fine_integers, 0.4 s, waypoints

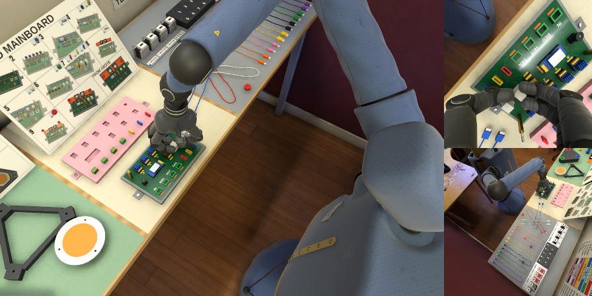R 623 -12 768, 7 7 -99, 73 68 10, 8, tips 0 -18 157, 15 10 159, -15 17 159. Base. Camera 233 352 1618, 27 -44 -85, -83 -56 3
62273,-1241,76777,12371,28411,1469,842,0,-1755,15691,1517,991,15887,-1517,1683,15912,0,0,0

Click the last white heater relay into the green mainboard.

62254,-1218,76617,12386,28478,1370,1491,0,-2055,15591,1517,1300,15861,-1517,2029,15893,-4,0,-4
